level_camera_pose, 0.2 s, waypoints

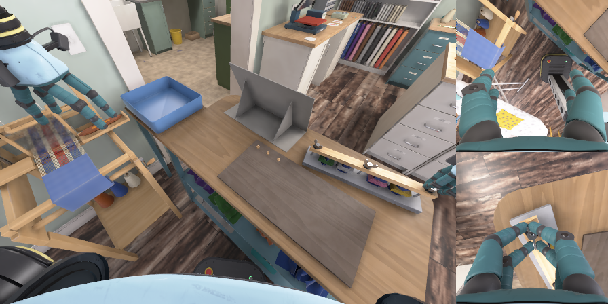R 684 478 232, 0 100 -1, -80 0 -60, 0, tips 17 -13 131, 19 2 129, -19 13 131, -19 -2 130. L -325 215 271, 0 100 0, 99 0 -11, 112, tips 19 66 131, 19 -66 131, -19 -66 131, -19 66 131. Base. Camera 579, 0 78 62, 100 0 0
R671619308500600499420500440000t500500500i500500500m500500500r500500500 L419554318500600500599500489112t500500500i500500500m500500500r500500500 B500500500

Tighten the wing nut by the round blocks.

R671619308500600500418500443023t501489500i500517501m500510499r500483501
